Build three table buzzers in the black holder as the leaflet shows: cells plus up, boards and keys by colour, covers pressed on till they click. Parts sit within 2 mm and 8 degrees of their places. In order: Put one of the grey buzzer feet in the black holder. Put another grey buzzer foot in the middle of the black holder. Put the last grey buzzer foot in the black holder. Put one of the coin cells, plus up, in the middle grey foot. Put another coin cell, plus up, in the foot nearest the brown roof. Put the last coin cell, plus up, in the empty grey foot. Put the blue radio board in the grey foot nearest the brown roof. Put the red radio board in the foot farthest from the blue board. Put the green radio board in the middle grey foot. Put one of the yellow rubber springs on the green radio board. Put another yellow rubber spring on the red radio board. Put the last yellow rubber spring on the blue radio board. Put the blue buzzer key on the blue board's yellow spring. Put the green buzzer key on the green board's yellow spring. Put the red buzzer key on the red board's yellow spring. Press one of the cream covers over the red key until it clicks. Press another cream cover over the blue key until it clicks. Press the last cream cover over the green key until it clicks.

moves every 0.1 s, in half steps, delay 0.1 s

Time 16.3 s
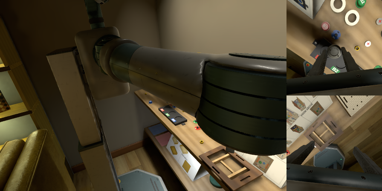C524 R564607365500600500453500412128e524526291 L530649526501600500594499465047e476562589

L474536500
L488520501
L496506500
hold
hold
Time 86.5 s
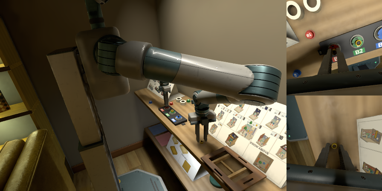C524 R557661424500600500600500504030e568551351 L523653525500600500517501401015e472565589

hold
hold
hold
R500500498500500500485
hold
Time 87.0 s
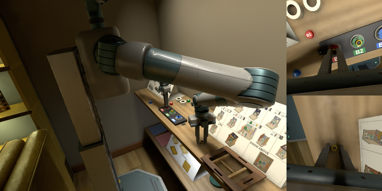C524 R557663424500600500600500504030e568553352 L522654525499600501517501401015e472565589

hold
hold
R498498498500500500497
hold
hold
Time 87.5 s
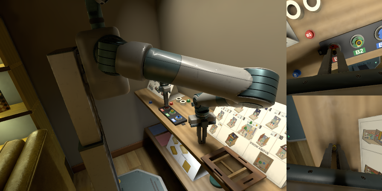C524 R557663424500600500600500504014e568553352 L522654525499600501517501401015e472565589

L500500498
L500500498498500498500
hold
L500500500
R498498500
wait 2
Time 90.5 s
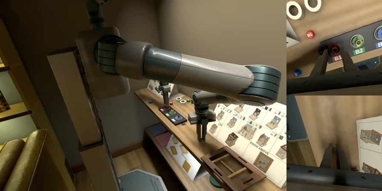C524 R557658426500600500600500504014e569550352 L522651526500600500517500401039e470563590

R458432627e532482624 L405474620
R449454651e525502653 L396488637
R446470666e516512667 L392500639
R444486672e503522676 L396516633
R442496672e489528679 L405530620500500500500
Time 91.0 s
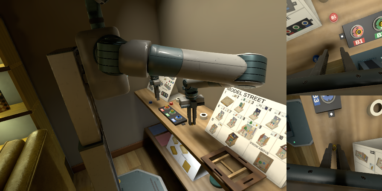C524 R549646450500600500600500504014e574547375 L505647549500600500517500401039e445550601

R444508666e476532670 L429540588
R449518651e467534654 L453544557
R463528612 L476534528
R476534570
R488526533
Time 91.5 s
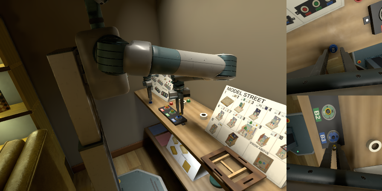C524 R539648482500600499600501504014e570553407 L491654566500600500517500401039e429543603

R495516510
hold
hold
hold
hold
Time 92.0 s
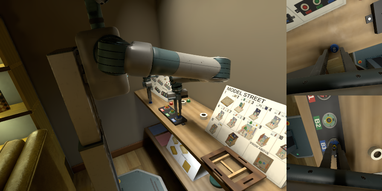C524 R538652486500600500600500504014e568556412 L491655567500600500517500401039e428543603

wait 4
R500498496 L500496496
hold
hold
L500498496
hold
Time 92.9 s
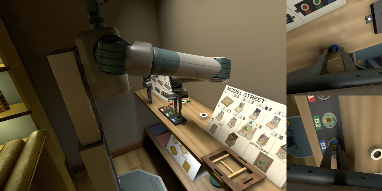C524 R538652486500600500600500504014e568556411 L491655567500600500517500401039e428543603

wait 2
R498502498 L498512498
R498508496 L498526498
R498510496 L498536498
R498508498 L498538498500502500500
R500504498 L498528498
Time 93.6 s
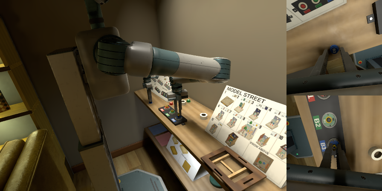C524 R538653486500600500600500504014e568557411 L491658567500600500517500401039e429545603

L500518498
hold
hold
hold
L498498498500500500476
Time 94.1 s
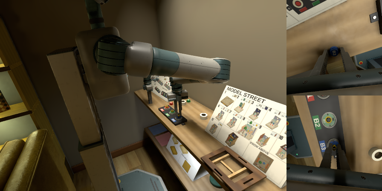C524 R538654486500600500600500504014e567558411 L491663567500600500516500401039e431547602

hold
R498498498
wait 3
R498500498
R498500498502500500505
hold
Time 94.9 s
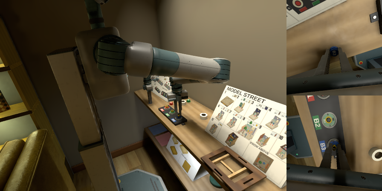C524 R538654486500600500600500504014e567558411 L491663567500600500516500401026e431547602

hold
hold
hold
hold
R498500498
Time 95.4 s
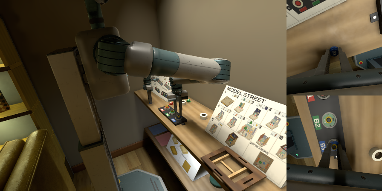C524 R538654486500600501600500504019e567558411 L491663567500600500516500401026e431547602

R498502498
R498504498
R500506498
R500506498
hold
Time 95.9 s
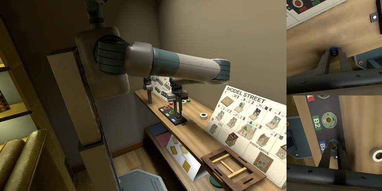C524 R538655486500600500600500504019e567558411 L491663567500600500516500401026e431547602

R498502498
hold
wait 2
R500500498500500500514
hold
hold
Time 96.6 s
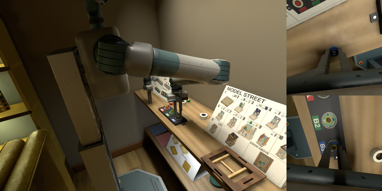C524 R538656486500600500600500504032e567559411 L491663567500600500516500401026e431547602

hold
R498488496 L500488496
R498472496 L500468496500498500500
R507458486500496498528 L509444483500488500500
R522448469500488500500 L520424461500470500500
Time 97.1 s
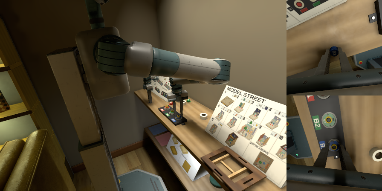C524 R538654486500600500600500504033e567558411 L491660566500600500517500401026e430546602

R546450439500478500500 L540420427500448500500
R571460410500472500500e533446410 L558428394500428500500e576526493
R587468390500468500500e531444390 L574444367500412502500
R595464380500468500500e527440380 L583460353500404500500
R597452378498474500500e521438377 L587474344500400500500
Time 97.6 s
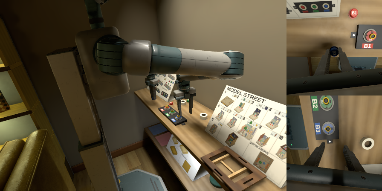C524 R549645472500600501598500520061e573549398 L501647549500600500556500417026e439548602

R593440382e514432375 L586484340500398500500
R587430386500492500500 L588488338500396500500
R584426393500496500500 L588490336500396500500
R572432407 L590492336500398498500
R554446429 L590494336500398498500
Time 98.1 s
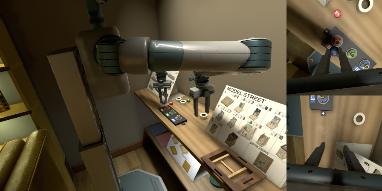C524 R568633449500600501596500530061e576536372 L519644518499600500596501472026e469566590

R533464452 L586502340500404498500
R517480475 L583510349500414498500
L569522376500434498500
L545532415500458498500
L523532453500478498500
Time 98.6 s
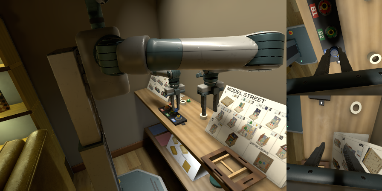C524 R574628442500600500595500530061e575531362 L536646489499600500595501530026e493583565

hold
L502508492
hold
R498498500
hold
hold
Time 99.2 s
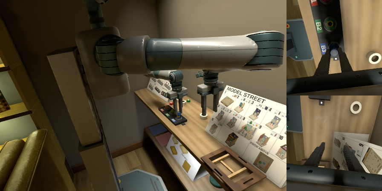C524 R574628442500600500595500530061e575530362 L538650485500600500593500536026e496587559

hold
hold
R496498502 L496500502
hold
hold
L498498502
R498498500
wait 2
L498504500
L498512500
